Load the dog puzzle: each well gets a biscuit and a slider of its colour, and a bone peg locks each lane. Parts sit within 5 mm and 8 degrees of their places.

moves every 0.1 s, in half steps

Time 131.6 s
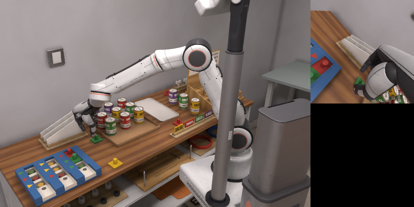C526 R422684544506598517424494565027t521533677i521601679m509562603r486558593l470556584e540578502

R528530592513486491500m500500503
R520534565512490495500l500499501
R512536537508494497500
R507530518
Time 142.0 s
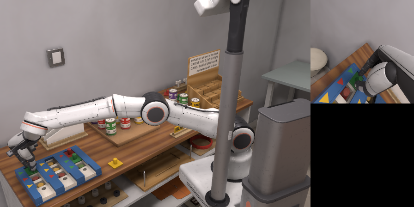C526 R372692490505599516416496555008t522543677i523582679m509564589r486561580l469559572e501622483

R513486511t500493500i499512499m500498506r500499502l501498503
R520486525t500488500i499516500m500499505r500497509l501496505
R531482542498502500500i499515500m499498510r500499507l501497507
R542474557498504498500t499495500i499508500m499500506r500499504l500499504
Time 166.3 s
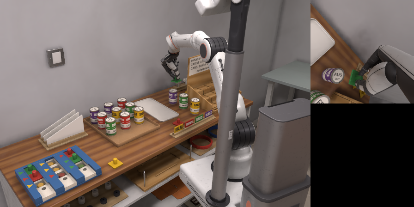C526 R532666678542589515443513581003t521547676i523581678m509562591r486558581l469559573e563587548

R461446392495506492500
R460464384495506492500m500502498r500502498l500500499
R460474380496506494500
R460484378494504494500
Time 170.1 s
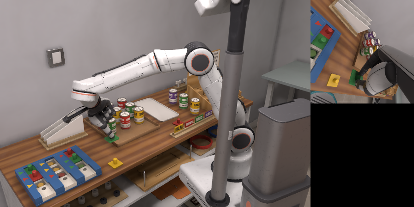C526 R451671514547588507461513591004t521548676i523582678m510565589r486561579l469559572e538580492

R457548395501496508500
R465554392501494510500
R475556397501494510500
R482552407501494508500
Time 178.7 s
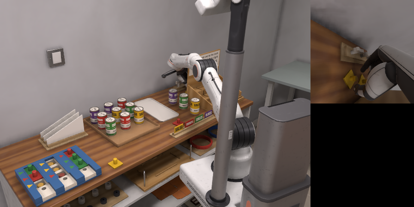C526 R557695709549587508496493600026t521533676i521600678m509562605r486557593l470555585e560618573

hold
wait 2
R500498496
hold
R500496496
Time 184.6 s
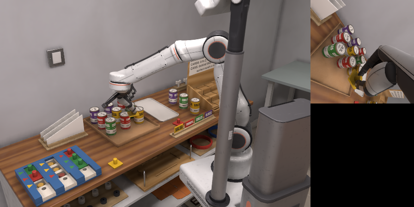C526 R471669569543584533447494585004t522546676i523580678m509564589r486561579l469560572e558571502

R448512385496488502500
R450512385496488502500
R450512383496486500500
R450514385496486500500
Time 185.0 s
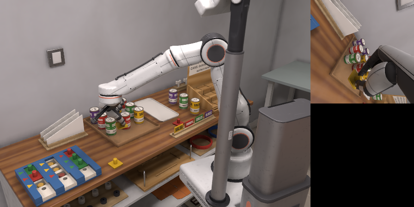C526 R459671544539585536439494579004t522546676i523580678m509564589r486561579l469560572e553573496

R450514385496486502500
R454516383496486502500
R454516383498486502500
R452518381498486502500
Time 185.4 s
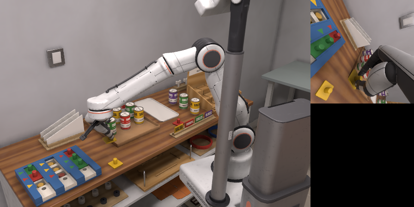C526 R449675519534585540431494572004t522546676i523580678m509564589r486561579l469560572e546576489

R452518383496486502500
R454520385496486502500
R454522385498486502500
R454526383498486502500
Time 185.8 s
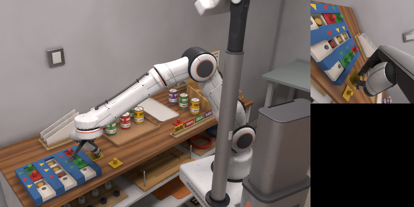C526 R439679497529586542425494566004t522546676i523580678m509564589r486561579l469560572e537581480

R456530387498486502500
R459534396498486502500
R462534410498488502500
R470528434496490502500t503511497
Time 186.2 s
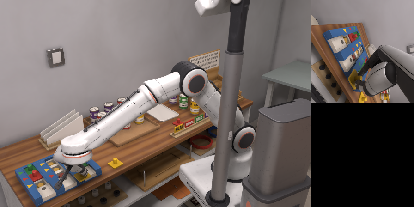C526 R429686471524586545418493557004t522546676i523580678m509564589r486561579l469560572e529590470

R477524453
R484520471498496502500
R489514483
R495506490
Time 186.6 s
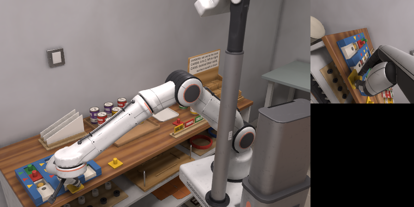C526 R425691463522586546417493555004t523546676i523580678m509564589r486561579l469560572e525595465

hold
hold
hold
hold
hold
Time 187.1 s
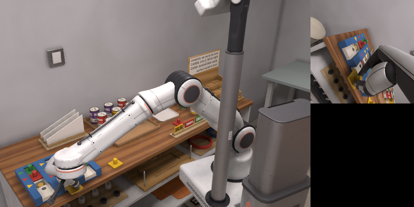C526 R424691463522586545416493554004t523546676i523580678m509564589r486561579l469560572e525596465

R502500506
hold
hold
hold
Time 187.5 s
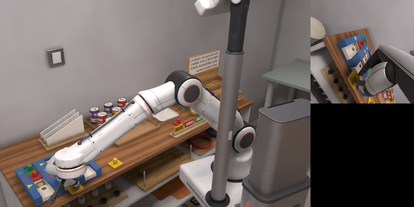C526 R425691463522586545416493554004t523546676i523580678m509564589r486561579l469560572e525595466

R495498510498502498500
R485498519498504498500
R480500525
R478500530
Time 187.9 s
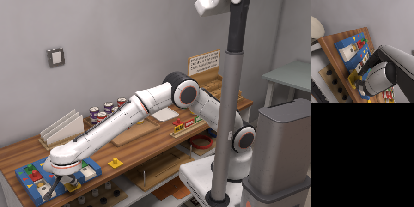C526 R421692467524587544417494556004t523546676i523580678m509564589r486561579l469560572e523597467

R474500534t501511497
R470504536
R468506538
R467502540
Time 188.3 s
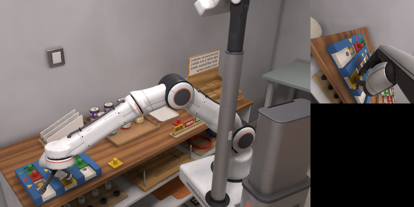C526 R414692475524587544417494556004t522546676i523580678m509564589r486561579l469560572e519600469

R461500549
R454498557
R442498570
R433498579
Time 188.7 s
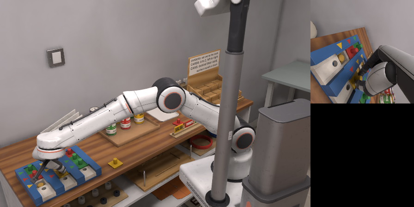C526 R403693488524587544417495556004t522546676i523580678m509564589r486561579l469560572e513605474

R437498576
R442496568
R457496551
R468498538
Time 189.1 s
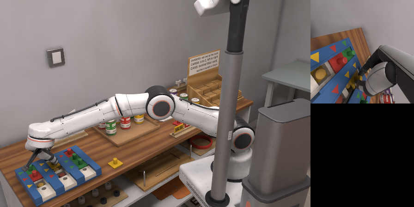C526 R392693500525587543418495556004t522546676i523580678m509564589r486561579l469560572e506615479

R478498526
R485498519
R495496510
hold
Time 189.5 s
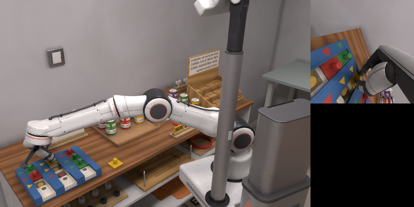C526 R388693505524587544417495556005t523546676i523580678m509564589r486561579l469560572e503618481

hold
hold
R502498500
R502498498
hold
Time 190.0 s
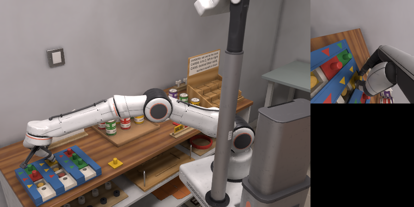C526 R388693505524587544417494556004t522546676i523580678m509564589r486561579l469560572e504618481

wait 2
R504496500t500505499i500495499
Rt501500500i500499500
R502494500t500499500i500501500
Rt500498500i500501500
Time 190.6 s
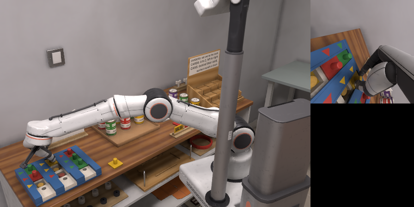C526 R388692505523587544417494556007t523544677i523581679m509564589r486561579l469560572e504618481

R504492500t500498500i500502500
R506490500t500498500i500503500
R508480499t500493500i499512499m500498506r500500504l501498504
R514472501498502500500t499488500i498517499m500499506r500499506l500498504
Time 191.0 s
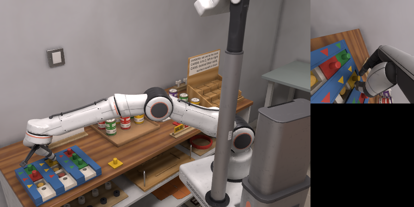C526 R388690504523587544417494556012t522541677i523586678m509563590r486561580l469559573e504616481

R530464504494502504500m500498511r500495507l501497508
R551462509492504507500t499495500i499508500m500500506r500498507l500499505
R571464509489504509500t499500500m499501505r500501505l500500504
R581476509487504511500t500501500m499500503r500501505l501500502
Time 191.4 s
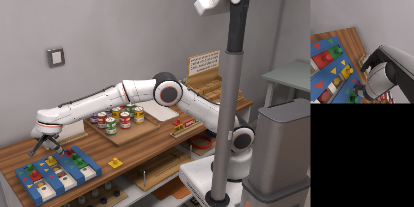C526 R398683505520590538419493558028t521532677i521601678m509562600r486558590l469557580e514601484

R591480512487506511500m500500503l501500502
R601484513485506511500m500500503l501500502
R611490515483506513500i500499500m500500503r500499502l500500502
R619496516483508513500m500500503
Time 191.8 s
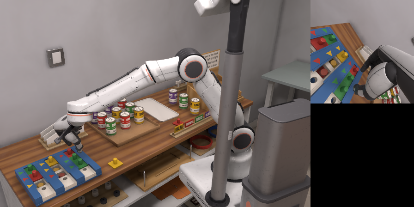C526 R419680508511596527422491562027t521532677i521601678m509562604r486558593l469557583e536581489

R621504516481508511500l501499501
R621514516481508511500l501499501
R621522516481508513500
R607530515485506511500
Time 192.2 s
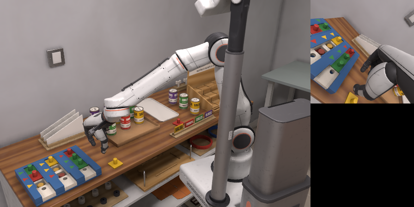C526 R444683510501599513426491567027t521532677i521601678m509562605r486557594l470555584e561570494

R589538512487506509500
R559542508488506505500
R532538506492504503500
R516530503
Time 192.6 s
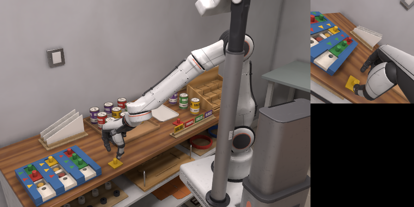C526 R457691512495600505429493570027t521532677i521601678m509562605r486557594l470555584e571568495

R508522501
R504512502500500500500
hold
hold
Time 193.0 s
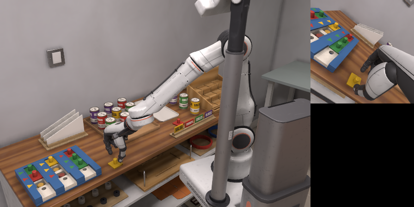C526 R458694512495600505429493570027t521532677i521601678m509562605r486557594l470555584e570568495

hold
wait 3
R500500502
hold
hold
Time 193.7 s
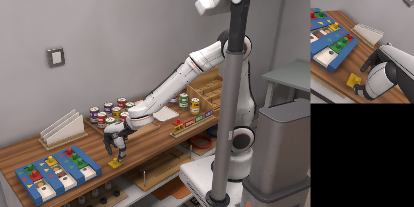C526 R458694512495600505429493570027t521532677i521601678m509562605r486557594l470555584e569568495

hold
R502506500t500505500i500495500
R502512500
R502516500t500505500i500495500
R502514500t500504500i500495500
